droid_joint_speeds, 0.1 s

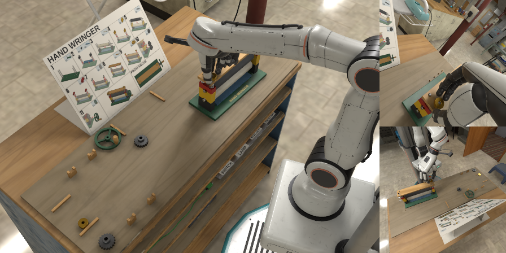R joints 12 -6 115 -63 82 70, 466 -214 198, -1 1 -100, -3 -100 -1, 31, tips 22 40 176, 34 93 178, 9 92 178, -14 59 83, -31 57 76. Torso joints 410. Camera 212 754 1172, 20 -59 -78, -94 -33 1

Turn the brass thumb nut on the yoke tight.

[0.34, -0.44, 0.41, 0.70, -1.27, -1.24, 0.77, 0.000, 0.000, 0.000, 0.000, 0.000, 0.000, 0.000, 0.000, 0.000, 0.001, 0.015, 0.017, 0.000, 0.000, 0.000, 0.000]
